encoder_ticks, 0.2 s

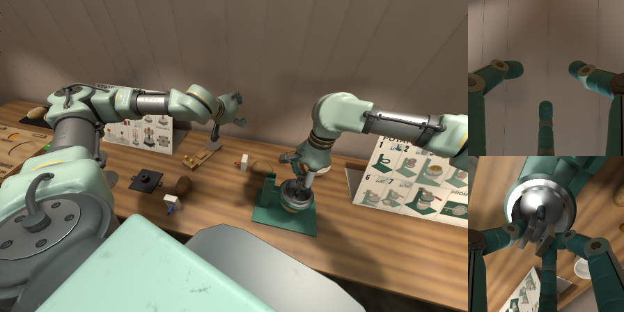R joints 96 10 -101 92 127 -97 94, 470 13 222, -4 -1 -100, 96 28 -4, 17, tips 0 -31 146, 5 8 143, -6 8 142. L joints 78 65 -81 130 57 -84 39, 563 305 306, 81 1 -58, -32 85 -42, 58, tips 0 37 147, 32 -18 147, -32 -19 147. Torso joints 470. Base. Head 30 49. Camera 94 42 683, 57 33 -75, 50 -87 0
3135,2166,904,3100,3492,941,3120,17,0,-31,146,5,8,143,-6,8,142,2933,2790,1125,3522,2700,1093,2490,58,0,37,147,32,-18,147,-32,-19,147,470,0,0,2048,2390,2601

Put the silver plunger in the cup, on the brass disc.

3117,2166,899,3100,3469,951,3117,3,0,-2,133,-16,-10,122,16,-9,123,2933,2789,1125,3522,2701,1093,2490,58,0,37,147,32,-18,147,-32,-19,147,470,0,0,2048,2390,2601
